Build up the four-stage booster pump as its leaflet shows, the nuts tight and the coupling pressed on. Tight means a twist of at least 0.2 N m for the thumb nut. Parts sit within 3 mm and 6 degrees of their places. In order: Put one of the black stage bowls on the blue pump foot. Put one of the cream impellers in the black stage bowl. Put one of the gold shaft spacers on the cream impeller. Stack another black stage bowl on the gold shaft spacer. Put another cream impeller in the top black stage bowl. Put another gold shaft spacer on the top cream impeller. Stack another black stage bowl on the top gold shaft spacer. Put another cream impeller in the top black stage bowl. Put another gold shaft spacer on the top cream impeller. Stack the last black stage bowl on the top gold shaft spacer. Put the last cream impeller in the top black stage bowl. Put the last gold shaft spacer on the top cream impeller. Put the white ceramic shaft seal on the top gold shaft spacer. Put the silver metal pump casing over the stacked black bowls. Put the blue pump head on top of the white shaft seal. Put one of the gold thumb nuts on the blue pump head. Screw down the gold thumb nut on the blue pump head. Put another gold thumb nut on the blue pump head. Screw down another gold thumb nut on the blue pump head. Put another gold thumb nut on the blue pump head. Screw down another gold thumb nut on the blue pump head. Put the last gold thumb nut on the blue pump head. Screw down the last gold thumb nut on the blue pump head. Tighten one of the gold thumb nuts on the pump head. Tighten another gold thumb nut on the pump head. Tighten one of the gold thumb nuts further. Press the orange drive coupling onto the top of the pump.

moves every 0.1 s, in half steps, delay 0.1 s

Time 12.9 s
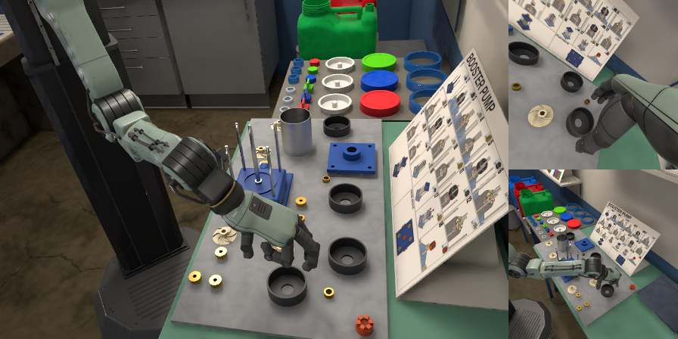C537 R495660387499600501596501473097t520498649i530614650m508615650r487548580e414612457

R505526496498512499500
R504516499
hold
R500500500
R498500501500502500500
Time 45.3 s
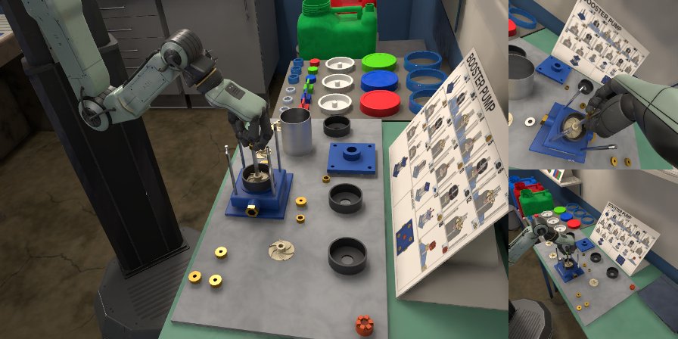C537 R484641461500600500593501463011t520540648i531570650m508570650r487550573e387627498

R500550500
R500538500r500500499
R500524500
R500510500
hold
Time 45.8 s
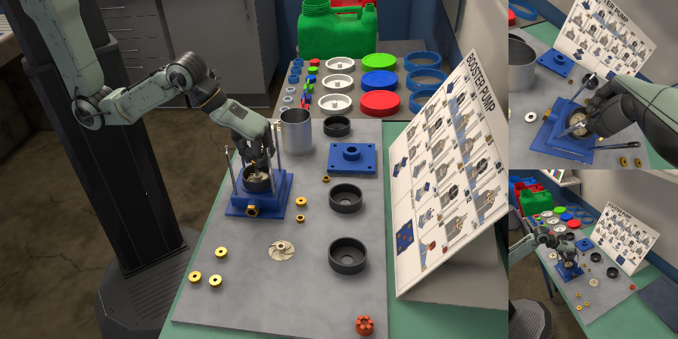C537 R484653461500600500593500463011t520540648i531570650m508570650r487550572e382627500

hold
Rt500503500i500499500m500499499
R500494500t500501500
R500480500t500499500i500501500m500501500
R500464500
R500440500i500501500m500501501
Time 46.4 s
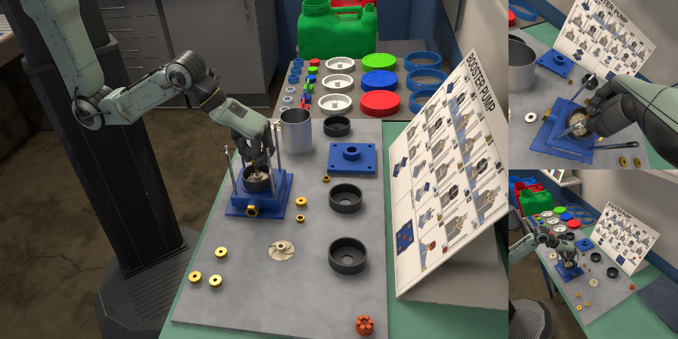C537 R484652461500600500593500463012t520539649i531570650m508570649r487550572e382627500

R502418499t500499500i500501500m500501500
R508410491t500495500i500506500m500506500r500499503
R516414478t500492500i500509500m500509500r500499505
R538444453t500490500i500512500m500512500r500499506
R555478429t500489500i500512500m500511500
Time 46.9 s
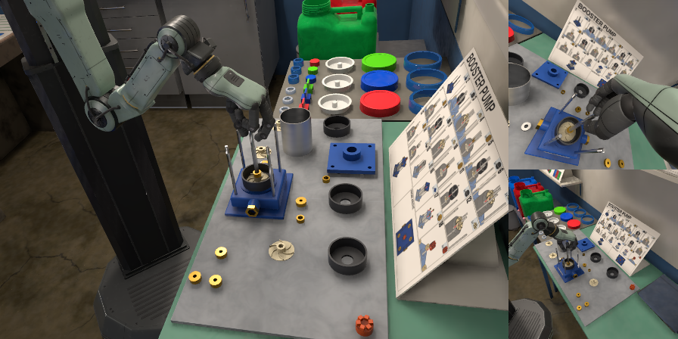C537 R486631459501600500593499462023t519534649i531576650m508577650r487549575e394626494

R565496417t501489499i500511500m500511500r500500502
R565504417t500488500i500511500m500511500r500500501
R561516420t500489500i500511500m500511500r500500501
R558528424t500490500i500511500m500511500
R555542429t500490500i500511500m500511500
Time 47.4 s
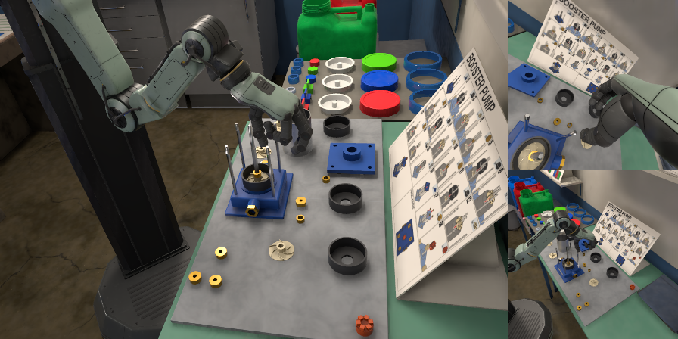C537 R503630438499600501593501463059t519516649i531595650m508595650r487548579e413620481

R552556432t500489500i500511500m500511500
R551564434t500489500i500510500m500511500
R550564437497498497500t500491500i500509500m500509500
R548564437t500495500i500505500
R548564437
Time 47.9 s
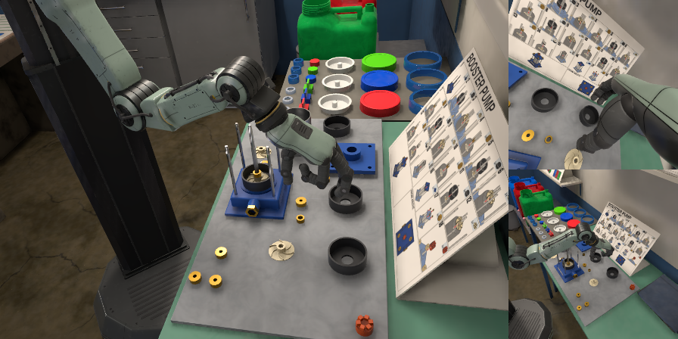C537 R518644419499600501593501464093t519500649i531612650m509612650r487548580e422614472

R545560442
R540554448
R529548460
R521540473499500498500
R512532486
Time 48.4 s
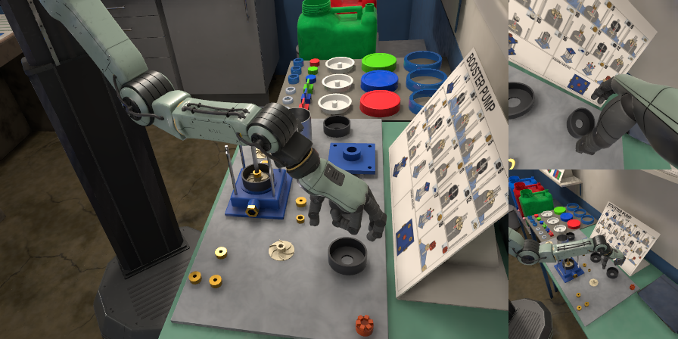C537 R529660403499600501593501464097t519498649i531614650m509614650r487548580e431606462

R505522494
R500514500498500499500
hold
hold
hold
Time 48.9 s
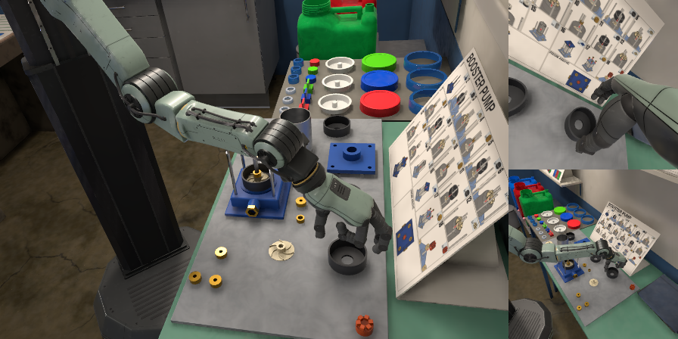C537 R531665401500600500593500464097t519498649i531614650m509614650r487548580e433604460

hold
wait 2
R498520501
R498540501
R498542501
R500532500
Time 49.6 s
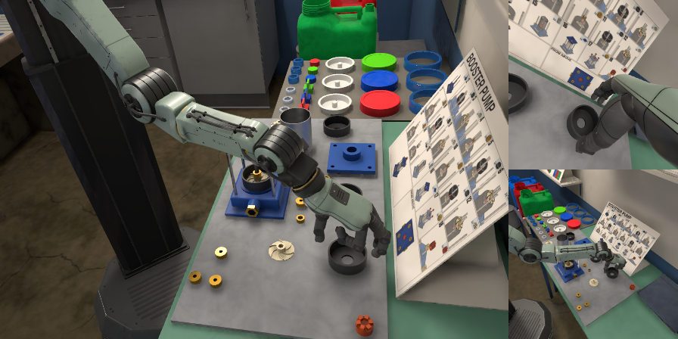C537 R531668402500600500593500464097t519498649i531614650m509614650r487548580e433604460

R500522500
R500512500
R500504500
hold
hold
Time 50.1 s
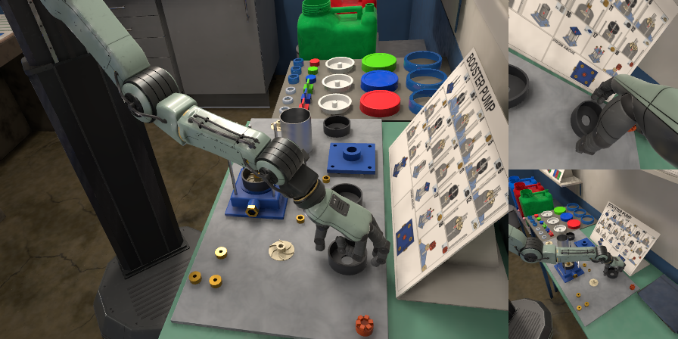C537 R531675402500600500593500464097t519498649i531614650m509614650r487548580e434603460

R500500500t500502500i500498500m500498500
Rt500505500i500494500m500495500
Rt500509500i500491500m500491500
Rt500510500i500490500m500490500
Rt500511500i500495500m500490500
Rt500504500i500495500m500495500
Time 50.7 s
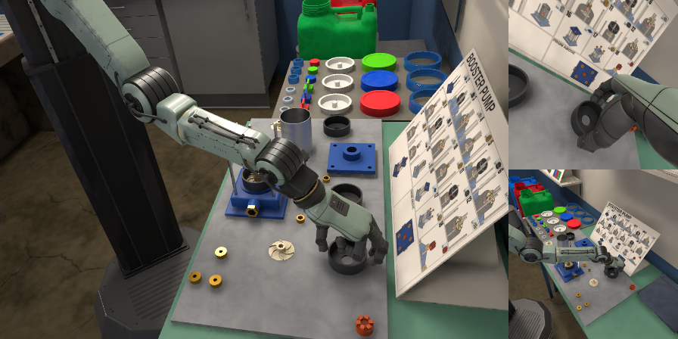C537 R531675402500600500593500464079t519506649i531605650m509606650r487548580e434603460

Rt500501500i500498500m500499500
Rt500507500i500496500m500497499r500500498
Rt501515500i499494500m500494499r500500496
Rt501516500i499493500m499493499
Rt501516499i499491500m499491499r500500496
Rm500491499r500500497
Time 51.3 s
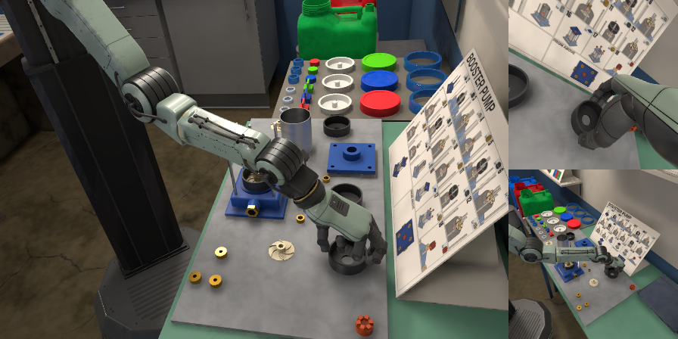C537 R531675402500600500593500464074t520509649i531602650m508603650r487548576e434603460

Rt500516499r500500497
Rm500492499r500501497
hold
R500498500r500501497
R500486500
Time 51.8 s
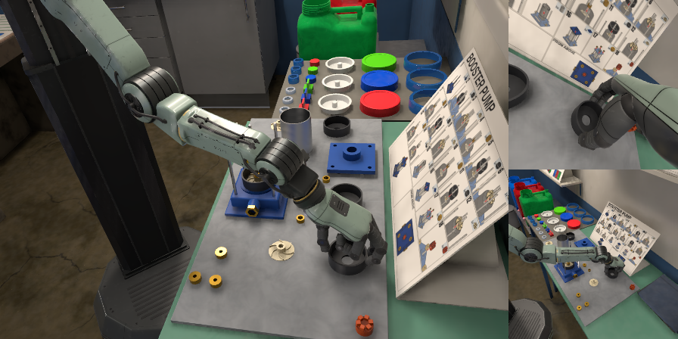C537 R531675402500600500593500464073t519509649i531601650m508602650r487549571e434603460

R497468503r500501497
R490450514
R480438525
R473432534r500501499
R467432542
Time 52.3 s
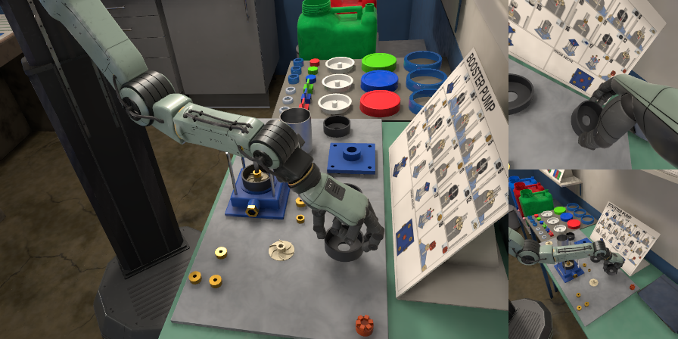C537 R528665404500600500593500464073t519509649i530601650m508602650r487551568e430607463

R464432547
R461428552
R458422555
R456420555
R458420555
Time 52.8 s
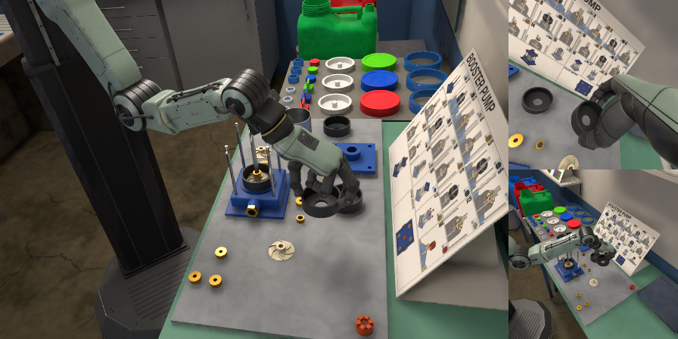C537 R518644418501600499593499464073t519509649i531601650m508602650r487551567e421615472

R458420555502502501500
R457426557
R452432563
R446446569501500504500
R440468577
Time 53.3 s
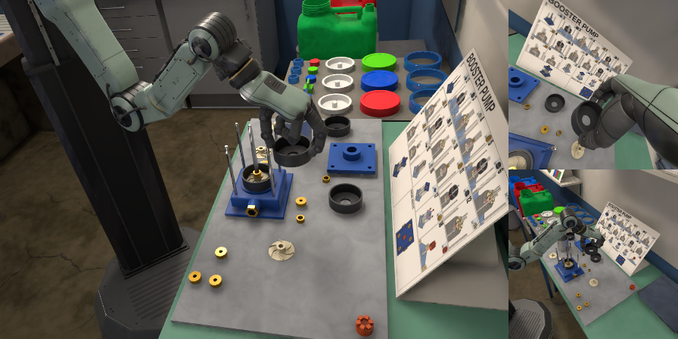C537 R506623434502600499593498463073t519509649i531601650m508602650r487551567e417618478

R439486580
R444496576
R450500563
R458502553
R469502541
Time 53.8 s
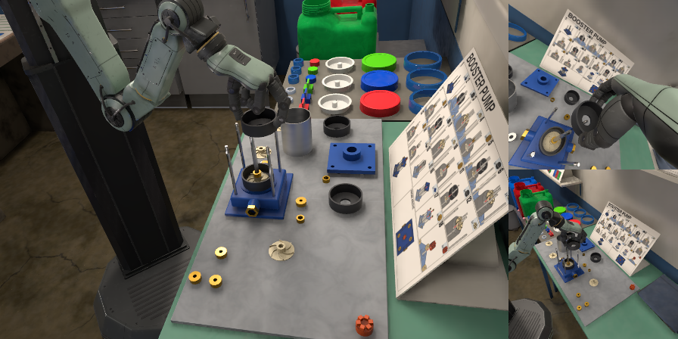C537 R490619454501600499593499463073t519509649i531601650m508602650r487551567e406624488

R479500527
R488500516
hold
hold
hold
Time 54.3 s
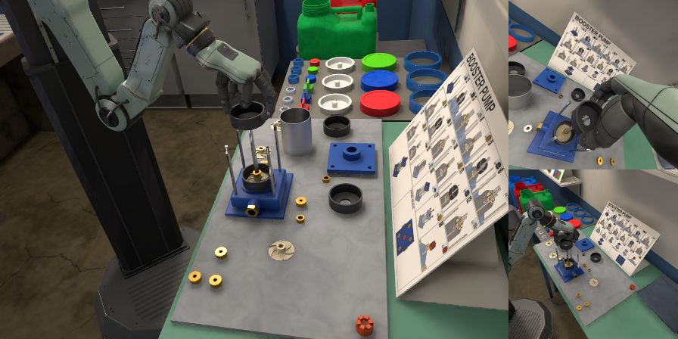C537 R484619461500600500593500463073t519509649i531601650m508602650r487551567e401625491

hold
hold
hold
R500500500500502500500
hold
hold
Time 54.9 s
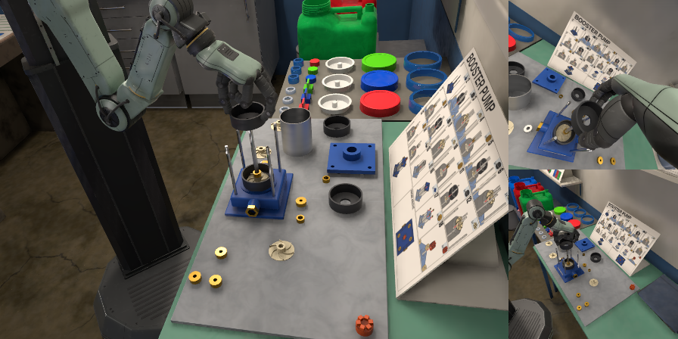C537 R484619461500600500592500462073t519509649i531601650m508602650r487551567e402625491

R500510500t500520498i499490499m500490499r500500501
R500520500t500531496i499485499m500485498
R500528500t501534495i499483498m500484497
R500532500m500483497
R500544500t502532496
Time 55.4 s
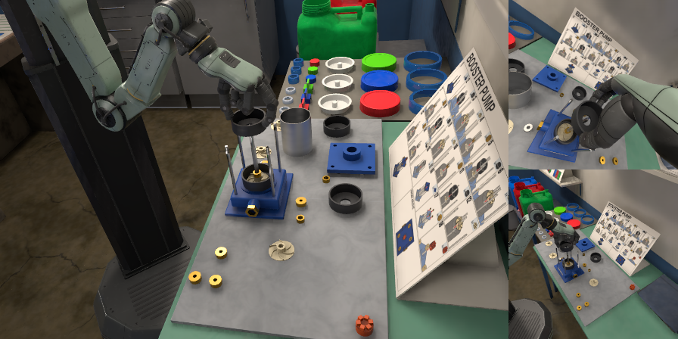C537 R484623461500600500592500462072t518510649i531601650m508602650r487551568e399626493

R500556500t502530497i499485499m500485498r500500499
R500562500t502528497i499486499m500486498
R500562500t502527497i498487499m500487498
R500562500t502525497i498488499
R500562500
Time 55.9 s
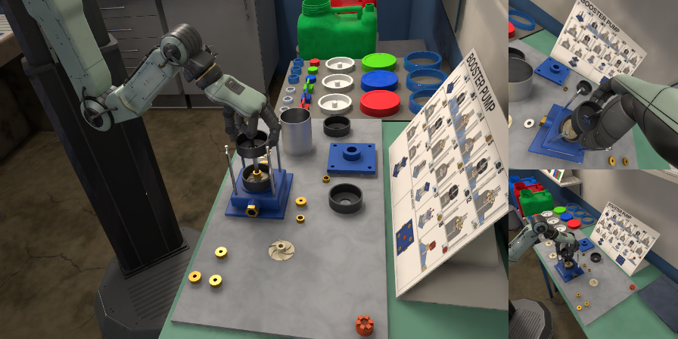C537 R484640461499600500592501462072t518510649i531600650m508602650r487551567e389627497

R498556501t502524498m500488498
R498546501
R500534500
R500522500
Rt502526497
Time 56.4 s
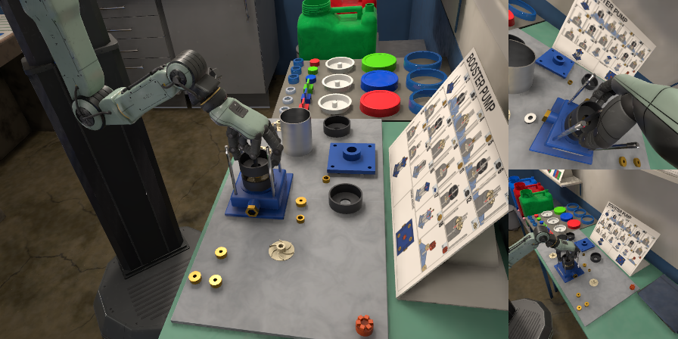C537 R485653461500600500592500462072t519509649i531600650m508602650r487551567e382627500

R500502500
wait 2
Rt502519499i499491500m500491499
Rt500506500i500497500m500497500
Rt499500500i500501500m500501500
Rt499499500
Ri500501500m500501500
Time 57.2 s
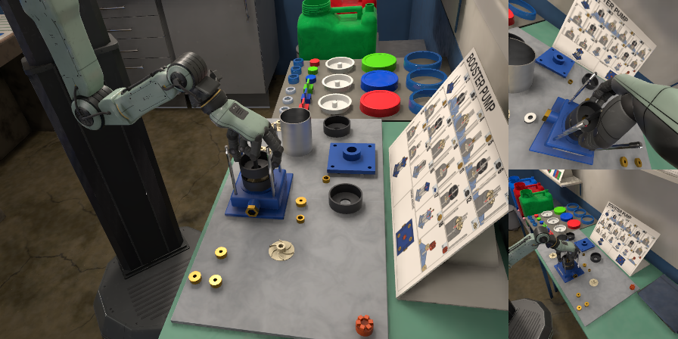C537 R485653461500600500592500462075t519508648i531601650m508603650r487551567e381627500

Rt500499500
Rt500498500i500503500m500503500
Rt501494500i500507500m500507500r500499504
Rt501493500i500509500m500508500r500498506
Rt501495500m500505500r500499507
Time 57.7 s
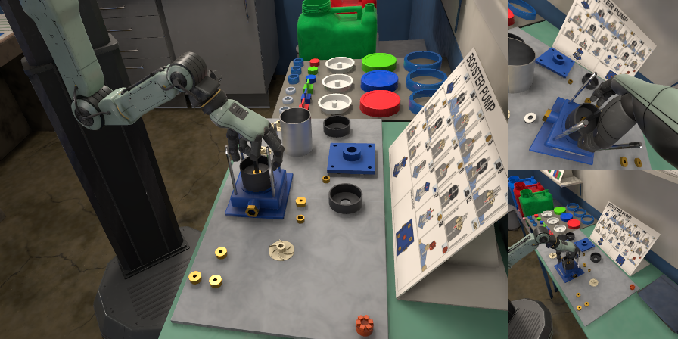C537 R485653461500600500592500462085t519503649i531608650m508609650r487551569e381627500

Rr500499507
Rr500499506
R500498500r500499504
R500484500t500501500
R500466500r500500501
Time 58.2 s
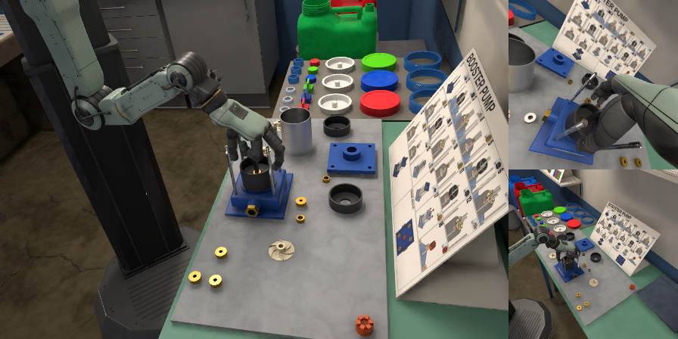C537 R484653461500600500592500462093t519500649i531612650m508612650r487549579e382627500

R500444500
R500426500
R500424500
R500428500
R500438500
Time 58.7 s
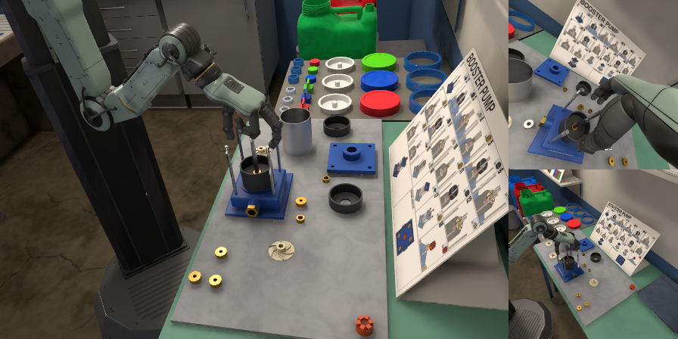C537 R484635461501600500592499462092t519501649i531612650m508612650r487549579e388627497

R500450500
R502464499
R502478499
R500490500
hold
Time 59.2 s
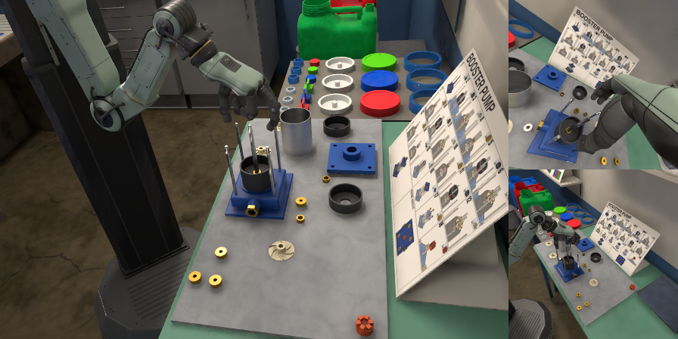C537 R485625461500600500592500462092t519501649i531612650m508612650r487549579e397626494

hold
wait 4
R503498516t500504500i500496500m500497500
R507500536t500508500i500493500m500493500
R512502559500498500500t500510500i500490500m500490500
R515506577t500511500i500490500m500489500
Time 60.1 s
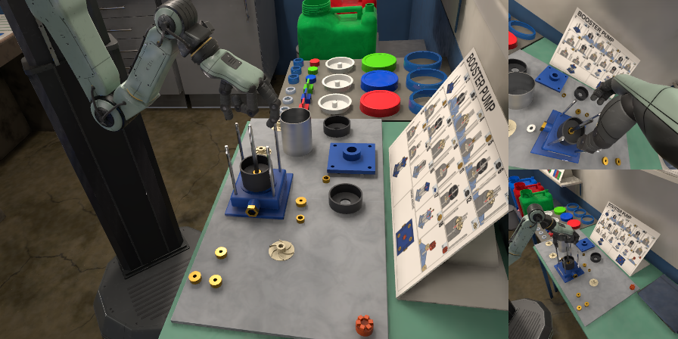C537 R485625465500600500592500462085t520504649i531608650m508609650r487549579e397626494

R518518586t500511500i500489500m500489500
R519528590t500511500i500489500m500489500
R517538589t500510500i500489500m500489500
R516546585t500509500i500490500m500489500
R517550583t500509500i500490500m500490500
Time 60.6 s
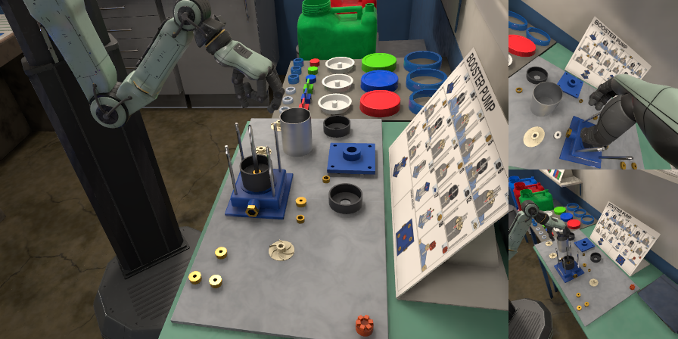C537 R490631488500600499593500463050t520521649i531591650m508591650r487549579e393627500

R517548583502498499500t500509500i500489500m500490500
R517550583t500509500i500495500m500495500
R517550583t500503500i500495500m500495500
R515550583t500503500
R515548583t500502499m500498499
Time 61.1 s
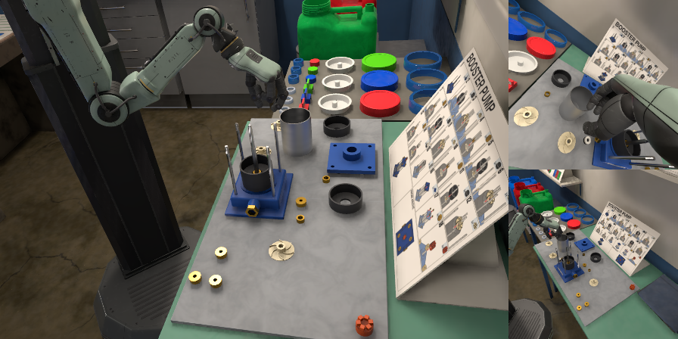C537 R495645512500600499593500463025t520533649i531578650m508578650r487549579e391627503

R517548583t501512497i499494498m500494498r500500498
R518546580t500502500i500499500m500499500r500500501
R517544574502498499500t500503500i499498500m500498500r500499500
R514540565t500508498i499496499m499496499r500500497
R509534550t499498501i500502500m500502500r500500501
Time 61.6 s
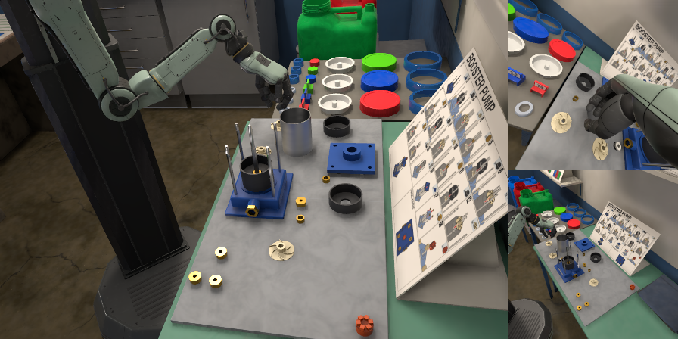C537 R499658534500600499593500464016t520539648i531574650m508574649r487548579e395626507

R507532536m500503501r500500501
R504526520r500500502
R502518508
R501510502
hold
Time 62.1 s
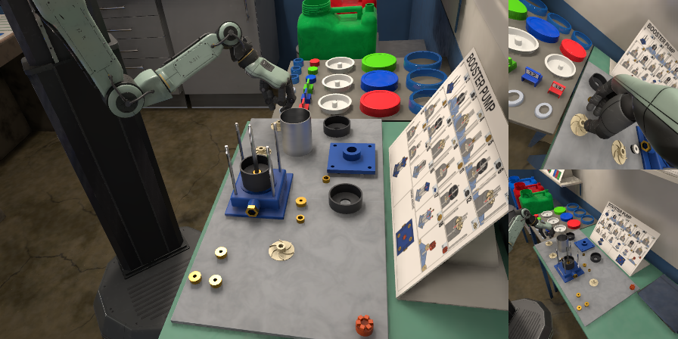C537 R501666543500600500593500464019t519537649i531576650m508575650r487548579e397626509

hold
hold
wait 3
R498516499500502500500
R497532497500504500500
R496538495500504500500
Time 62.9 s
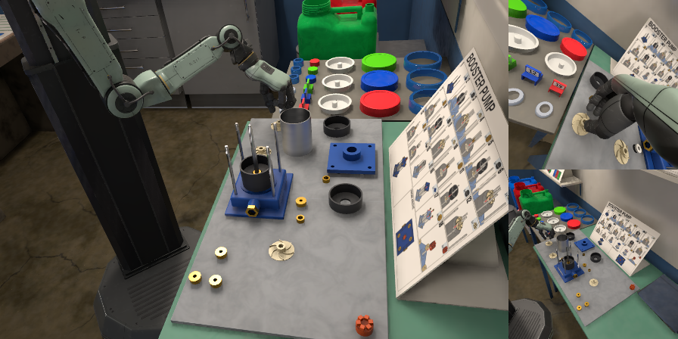C537 R501669543500600500593500463019t519537649i531576650m508575650r487548579e397626509

R499536496500504500500
R499528498
R500520500
R500514500
R500510500
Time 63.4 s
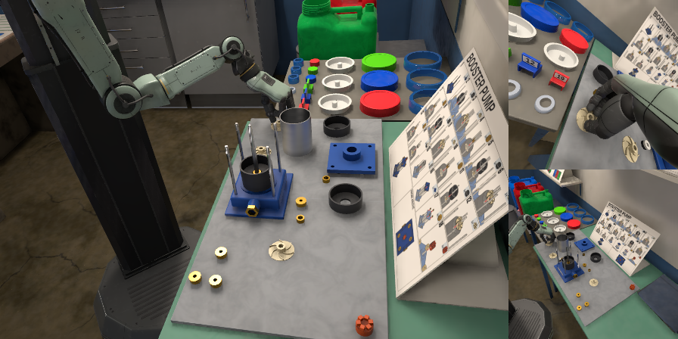C537 R501677542500600500592500461019t519537649i531576650m508575650r487548579e396626509

hold
hold
Rt501504500i500497500m500497500
Rt501506500i500496500m500495500
Ri500496500m500495500
Rt500502500i500496500m500499500
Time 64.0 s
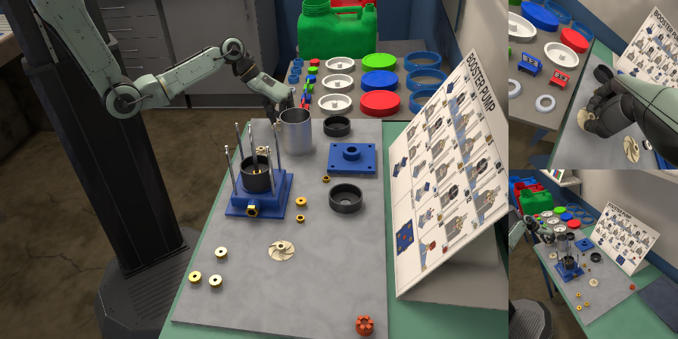C537 R501678543500600500592500461015t519539649i531573650m508573650r487548579e396626509

Rt501504499i500500499m500498499
Rt501508497i499499499m500496498r500500497
Rt501509497r500500496
Ri500498500
Rr500500497
R500502500r500500497
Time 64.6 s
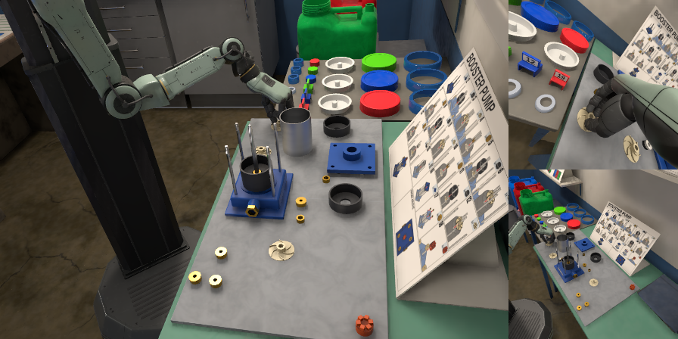C537 R501678543500600500592500461012t519541648i530572649m508572650r487548576e396626509

Rr500500497
R500494500t501506499r500501497
R500478500t500505499i500499500m500497499
R499456498499498498500t500504499r500501498
R499432498500492500500r500501500
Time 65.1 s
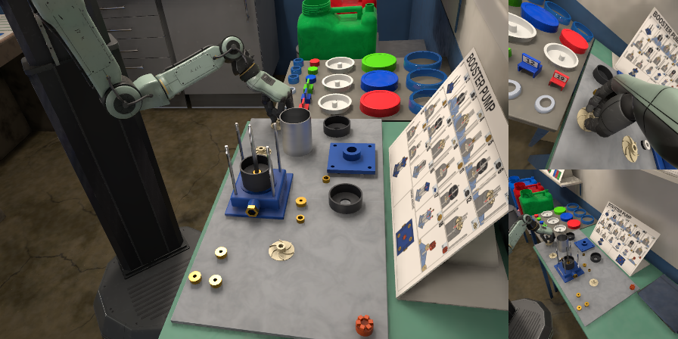C537 R501676542500600500592500461012t520541649i531572650m508572650r487549571e396626509

R496418487500488500500m500498499
R494414468500488500500t500504499i499499499r500500502
R490422449501488502500
R486434429499488502500
R482444415498488501500t499503499i500499500r500500501
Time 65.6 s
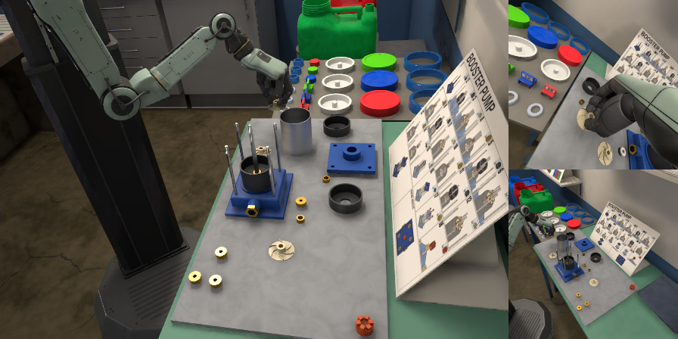C537 R499654536500600501595500470012t520541649i531572649m508572650r487550572e395626507

R481448412500488500500
R481452412500490500500
R484452413498490501500
R482452414498488501500
R481452412498488501500
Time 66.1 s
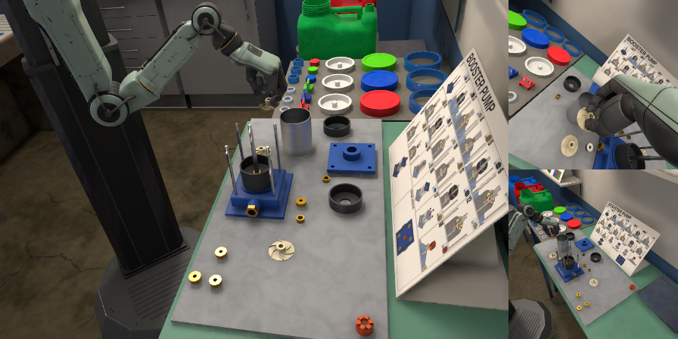C537 R494640512500600500598500481012t519540649i531572650m508572650r487550573e391627502

R481452412499490502500
R484452413501490502500
R483454411500488500500
R483458409498488501500
R483468411498490501500
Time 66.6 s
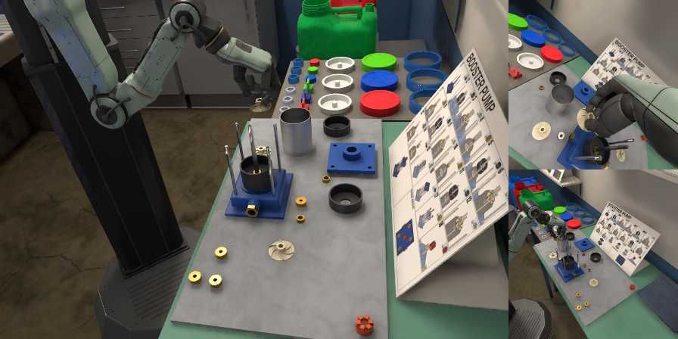C537 R489626487501600501600499493012t519540649i531572650m508572650r487550573e396626497

R482480415499490502500
R485490425499488502500
R490496440498488501500
R491498457500490500500
R493498471500490500500
